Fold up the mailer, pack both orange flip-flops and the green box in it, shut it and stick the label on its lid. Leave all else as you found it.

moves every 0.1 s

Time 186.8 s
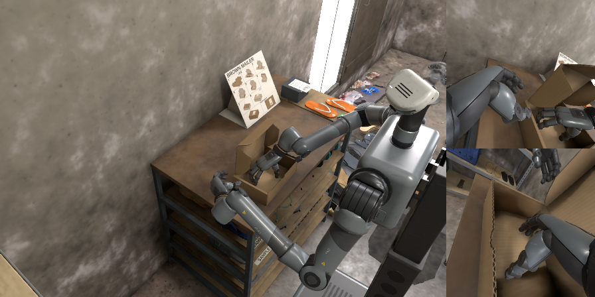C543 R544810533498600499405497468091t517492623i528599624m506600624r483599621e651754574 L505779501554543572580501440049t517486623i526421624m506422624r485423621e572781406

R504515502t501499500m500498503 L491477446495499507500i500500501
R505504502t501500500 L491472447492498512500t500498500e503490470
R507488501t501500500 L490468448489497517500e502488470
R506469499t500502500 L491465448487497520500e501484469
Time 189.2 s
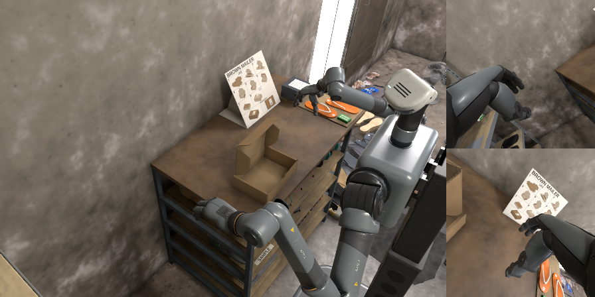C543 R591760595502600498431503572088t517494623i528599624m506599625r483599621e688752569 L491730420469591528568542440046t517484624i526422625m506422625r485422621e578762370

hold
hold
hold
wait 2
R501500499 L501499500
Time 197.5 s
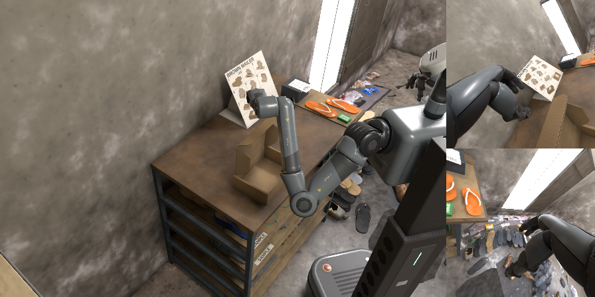C543 R719760625501600498493502600088t517494623i528599624m506599625r483599621e778752545 L531730552493591542515542411046t517484624i526422625m506422625r485422621e569762458

B505500584
B505500584
B505500584
B505500584
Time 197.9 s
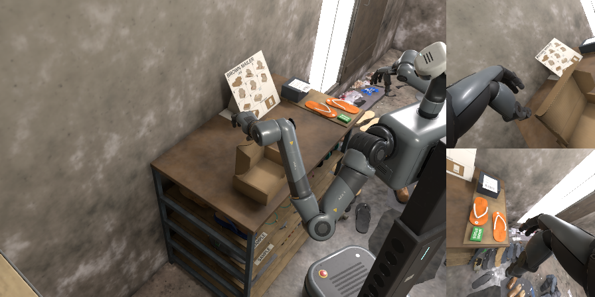C543 R681760634501600498468502595088t517494623i528599624m506599625r483599621e759752572 L518730516483591539537542417046t517484624i526422625m506422625r485422621e578762435

B504500583
B504500582
B505500579
B505500576
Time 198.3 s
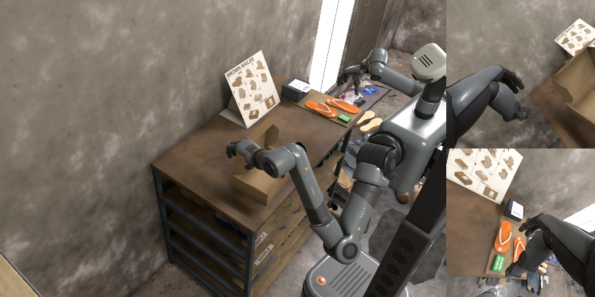C543 R648760634502600499448502585088t517494623i528599624m506599625r483599621e734752592 L515730483475591534554542427046t517484624i526422625m506422625r485422621e593762415

B504500573
B504500570
R501499500 B504500565
B504500560
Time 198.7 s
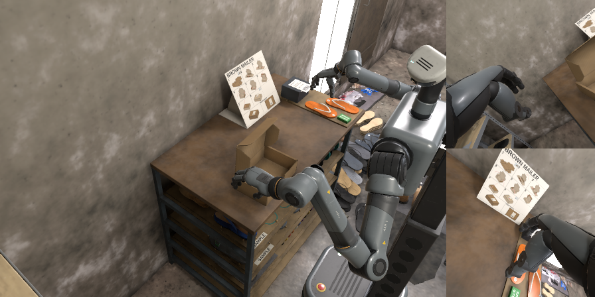C543 R616760626502600499430502572088t517494623i528599624m506599625r483599621e710752604 L519730450468591528569542441046t517484624i526422625m506422625r485422621e610762401

B504500555
L500500501 B503500549
R501501501 B502500543
B502500537
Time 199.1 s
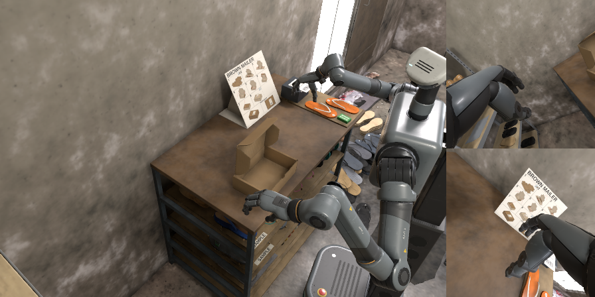C543 R591760616502600499419502558088t517494623i528599624m506599625r483599621e691752610 L527730425464591522578542454046t517484624i526422625m506422625r485422621e623762394

L501499501 B502500531
B502500524
B501500517
R501500501 L499500501 B501500510
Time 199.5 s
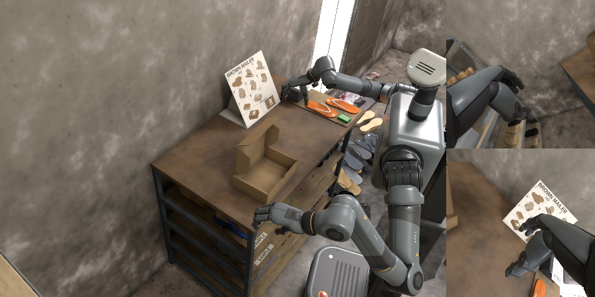C543 R581760609502600500414502552088t517494623i528599624m506599625r483599621e681752611 L532730414462591519581542460046t517484624i526422625m506422625r485422621e630762391

hold
hold
hold
R510506511500490500500 B500500500
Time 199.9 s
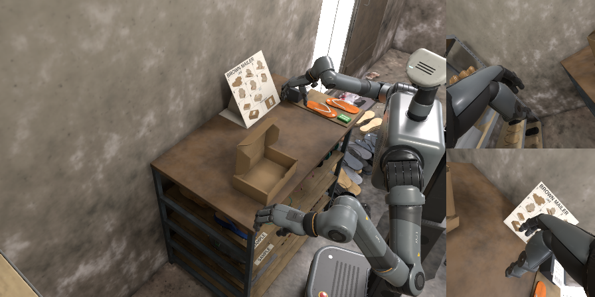C543 R580760609502600500414502551088t517494623i528599624m506599625r483599621e680752611 L533730413462591518582542461046t517484624i526422625m506422625r485422621e631762390

R521511522500480500500
R530513529499474501500
R534514532499470501500
R534515534500469501500
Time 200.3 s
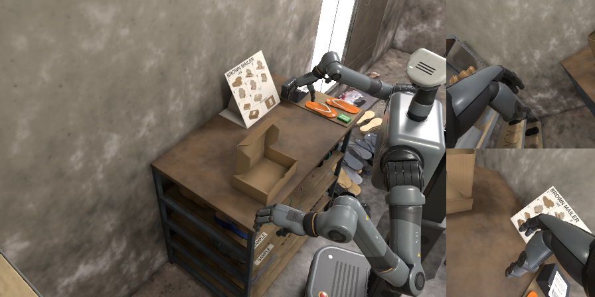C543 R592766621502600499401502516088t517494623i528599624m506599625r483599621e696754606 L533730413462591518582542461046t517484624i526422625m506422625r485422621e631762390

R532516534500469500500
R532516533500469500500
R533516533500469500500
R534517534500469501500
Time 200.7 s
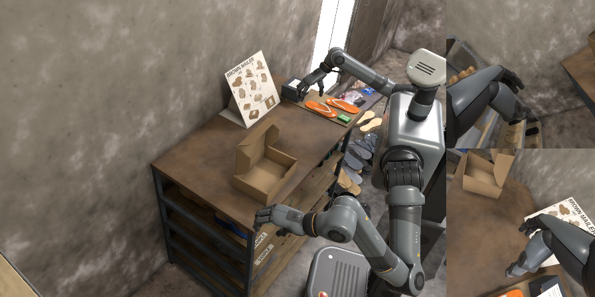C543 R607773636501600500405501469088t517494623i528599624m506599625r483599621e701753604 L533730413462591518582542461046t517484624i526422625m506422625r485422621e631762390

R533520534500469501500
R530527532501473500500
R527534528501478500500
R522539523500483500500
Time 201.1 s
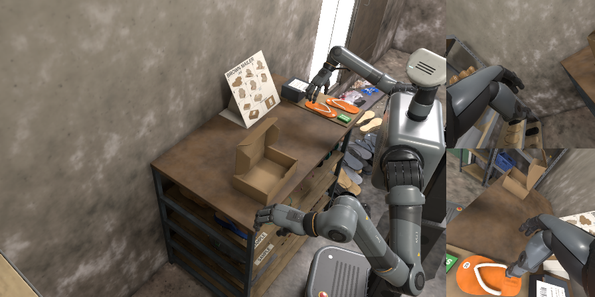C543 R619783648500600500423500436088t517494623i528599624m506599625r483599621e698750607 L533730413462591518582542461046t517484624i526422625m506422625r485422621e631762390

R518541518500489499500
R514537514501493499500
R510530510501495500500
R505517505501497500500
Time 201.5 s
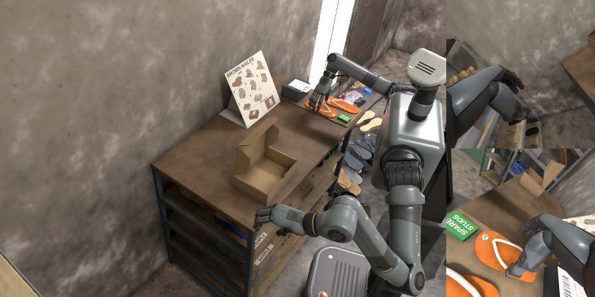C543 R627801656500600499435499424088t517494623i528599624m506599625r483599621e694752608 L533730413462591518582542461046t517484624i526422625m506422625r485422621e631762390

R501505501
R500500500
hold
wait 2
R500499501
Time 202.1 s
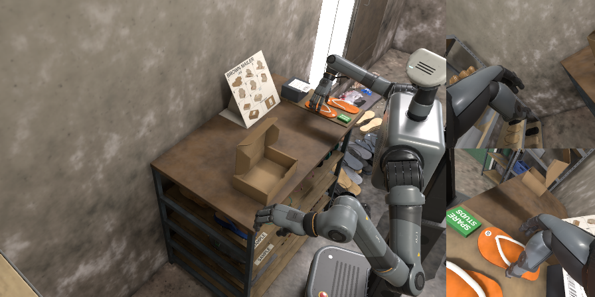C543 R628803656500600500436500424088t517494623i528599624m506599625r483599621e693752608 L533730413462591518582542461046t517484624i526422625m506422625r485422621e631762390

hold
hold
hold
R503502502500502500500
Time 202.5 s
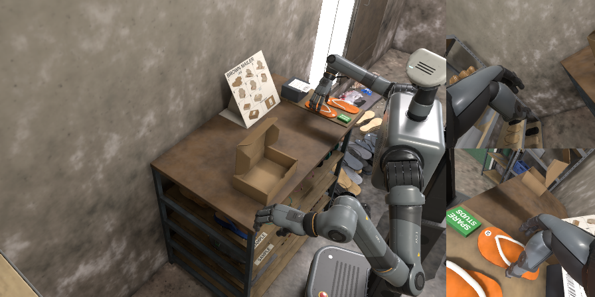C543 R628802657500600500435500424088t517494623i528599624m506599625r483599621e693752608 L533730413462591518582542461046t517484624i526422625m506422625r485422621e631762390

R505505503500503500500
R504510502500502500500
R502513501500501500500
R500512500
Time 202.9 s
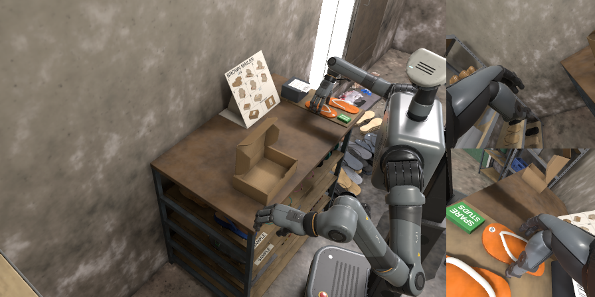C543 R630807657500600500433500426088t517494623i528599624m506599625r483599621e693753607 L533730413462591518582542461046t517484624i526422625m506422625r485422621e631762390

R499509500
R499506500
R500504499
hold
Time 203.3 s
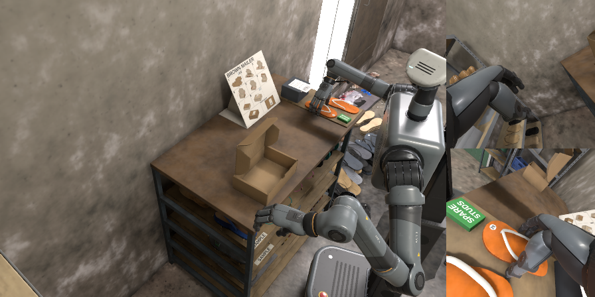C543 R629809657500600500433500426088t517494623i528599624m506599625r483599621e693754607 L533730413462591518582542461046t517484624i526422625m506422625r485422621e631762390

R501501500
Rt501501501
hold
Rt501505501i500495501m500497500r500497500
R500500500t500505500i499493500m500495500r500495500
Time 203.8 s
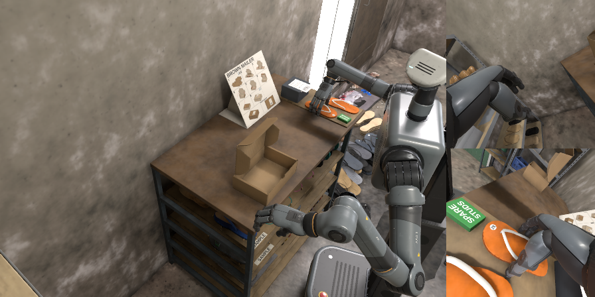C543 R629809657500600500433500426087t517495624i528598624m506599625r483599621e693754607 L533730413462591518582542461046t517484624i526422625m506422625r485422621e631762390

Rm500495500r500495500
R500500500t500504500i500496500m500495500r500495500
Rt500505500i499494500m500495500r500495500
Rt500506500i499494500m500495500r500495500
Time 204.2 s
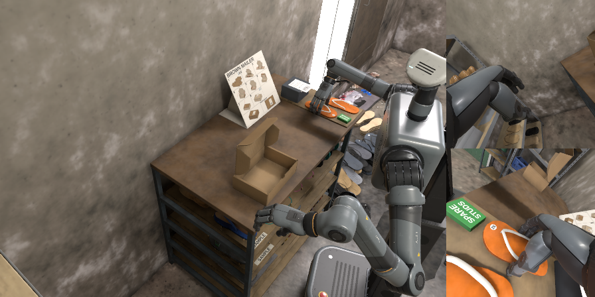C543 R629809657500600500433500426078t516497623i528591625m506593625r483593621e693754607 L533730413462591518582542461046t517484624i526422625m506422625r485422621e631762390

Rm500495500r500495500
Rt500502500i500499500m500495500r500495500
Rm500495500r500495500
Rm500495500r500495500
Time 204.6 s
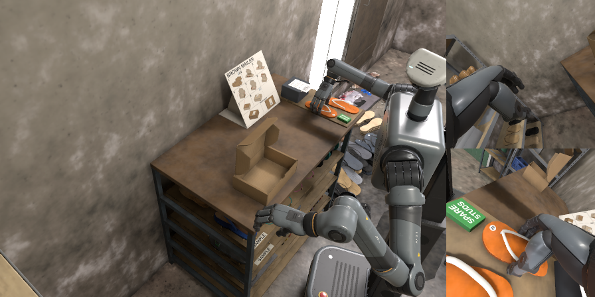C543 R629809657500600500433500426072t516499623i527587625m506588625r484585621e693754607 L533730413462591518582542461046t517484624i526422625m506422625r485422621e631762390

Rt501508501i500496500m500499500r500496500
Rt501513501i500494500m500498500
Rt501518501i499492500m500497500
R500499500
R500492500m500495499
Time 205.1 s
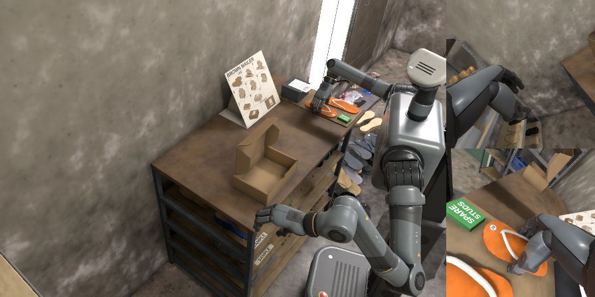C543 R629809657500600500433500426068t517502624i527586625m506588625r484584621e693754607 L533730413462591518582542461046t517484624i526422625m506422625r485422621e631762390

R501481499i499491500m500495499
R499467495t500513500r500497500
R496456489t500512500
R492453481500502500500
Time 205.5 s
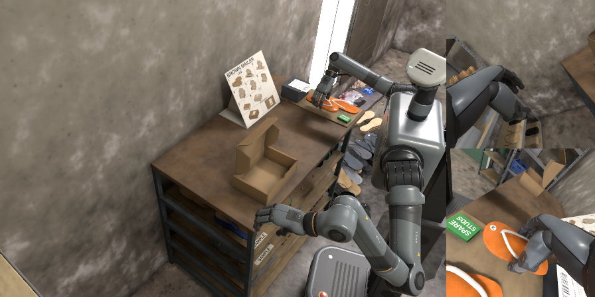C543 R628795655500600500433500426064t516505624i527585625m506585624r484584621e696751607 L533730413462591518582542461046t517484624i526422625m506422625r485422621e631762390

R489458473500506500500
R483471462499512500500
R479485452499517500500
R477494447500520500500t501513500i499491500m500497500r500497500
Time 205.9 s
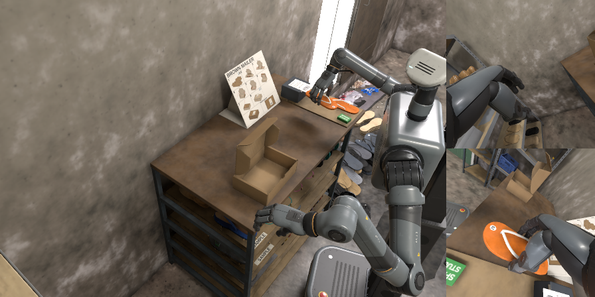C543 R621782639500600500421500438063t516505624i527584625m506585624r484584621e704753602 L533730413462591518582542461046t517484624i526422625m506422625r485422621e631762390

R475498445499522500500
R474500445499522500500
R473500448498521499500
R469500453497521498500
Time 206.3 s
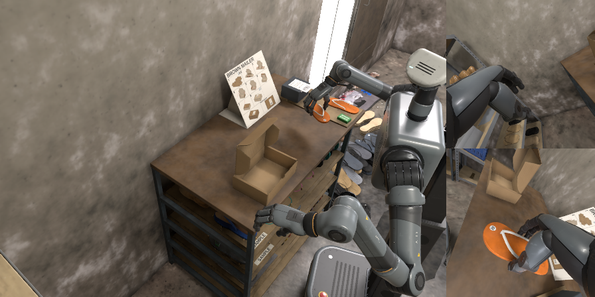C543 R610781615501600499405501467062t516505624i527584625m506584624r484583621e710758594 L533730413462591518582542461046t517484624i526422625m506422625r485422621e631762390

R465500457496522496500
R461500457496522495500e472508512
R460500454497522493500e459509516
R464500446498521488500e444507521
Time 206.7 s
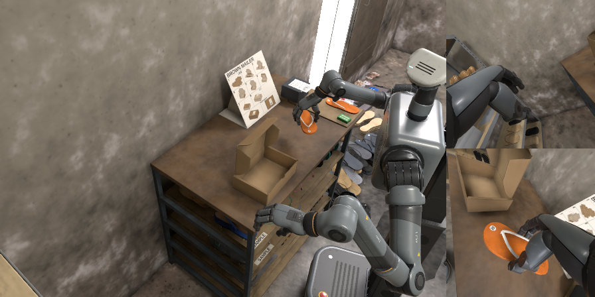C543 R593782595509599493400509500062t516506624i527583625m506584624r484583621e698761599 L533730413462591518582542461046t517484624i526422625m506422625r485422621e631762390

R470500438500521483500e429506519
R480501433505521483500e422507509
R488501433511519487500e422509496
R487500439513517497500e432509486
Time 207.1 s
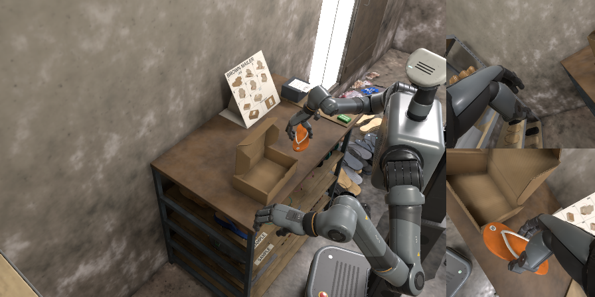C543 R584782567529595495410530532062t516506624i527583625m506584624r484583621e665764603 L533730413462591518582542461046t517484624i526422625m506422625r485422621e631762390

R481500446512515507500e444508480
R474502453507512513500e456507477
R468504458503510516500e465506476
R464505462499508516500e470505476
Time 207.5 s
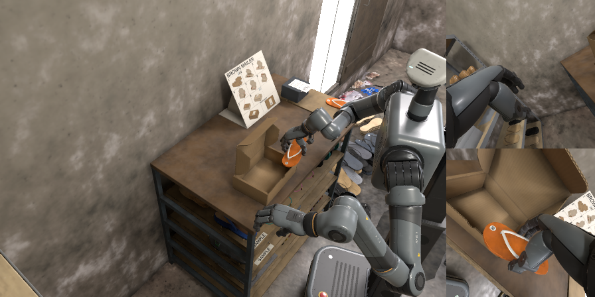C543 R572782545513599503415510552062t516506624i527583625m506584624r484583621e643767593 L533730413462591518582542461046t517484624i526422625m506422625r485422621e631762390

R462505466497507514500e473504476
R460507473498506508500e472500475
R459508481499504503500e472496477
R463509493499502500500e479494486
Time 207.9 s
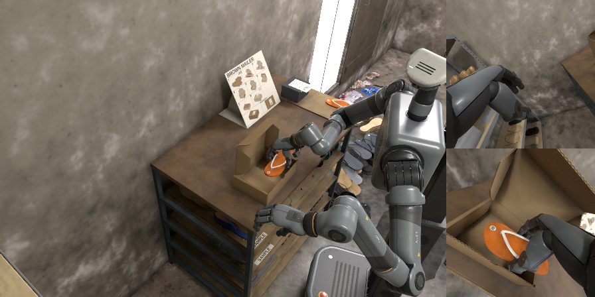C543 R554785533500600501420499560062t516506624i527583625m506584624r484583621e630767583 L533730413462591518582542461046t517484624i526422625m506422625r485422621e631762390

R471509503
R484505506
hold
hold
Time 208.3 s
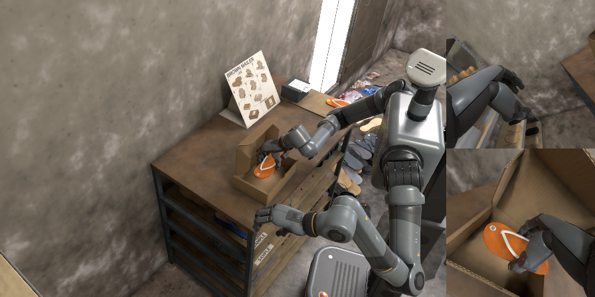C543 R546787534500600500420500560062t516506624i527583625m506584624r484583621e627765581 L533730413462591518582542461046t517484624i526422625m506422625r485422621e631762390

hold
R496512500
R492525499500501500500
R493532499
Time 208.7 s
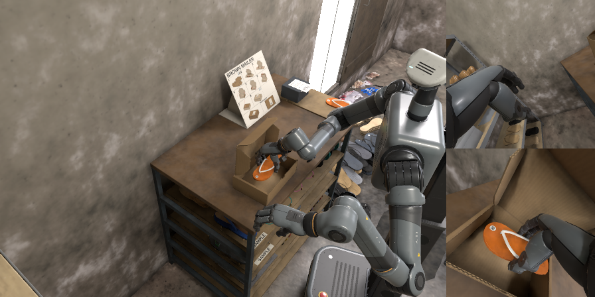C543 R544793533500600500420500561062t516506624i527583625m506584624r484583621e627766580 L533730413462591518582542461046t517484624i526422625m506422625r485422621e631762390

R497535500
R500533501
R501528500e506504501
R501520500e503502501
